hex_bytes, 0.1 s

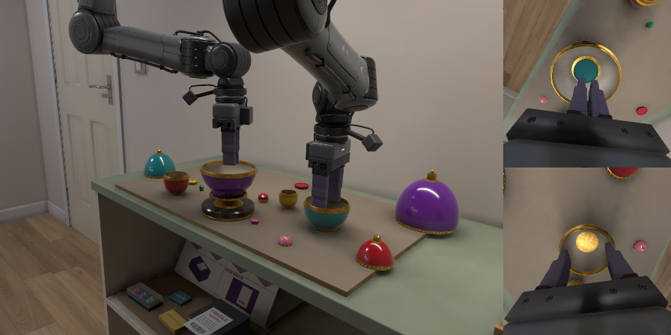R 159 263 749, 0 100 0, -56 0 -83, 61. L -41 202 832, 2 100 0, 25 0 97, 9. Base. Camera 335, 1 26 97, 100 -2 0

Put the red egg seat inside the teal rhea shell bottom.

7E88007468018007C751A7838C87D480779C819EF2800800800
